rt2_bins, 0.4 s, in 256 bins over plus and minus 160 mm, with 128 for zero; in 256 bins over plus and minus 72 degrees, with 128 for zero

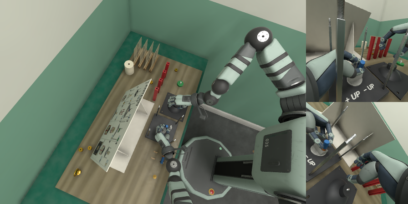R 503 -118 119, 23 5 -97, 95 20 24, 40, tips 13 13 104, 18 65 105, 3 66 105, -10 66 102. L 509 -3 75, 2 -88 -47, -97 9 -21, 8, tips 12 -29 105, 20 -48 106, 6 -51 105, -9 -36 47. Base. Camera 562 222 880, 7 -38 -92, -92 -37 8

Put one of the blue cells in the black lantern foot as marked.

0 128 128 128 128 128 128 129 128 128 128 128 128 128 128 128 128 128 128 128 132 128 127 130 143 128 255 128 128 128 128 128 128 128 128 128 128 128 128 128 128 128
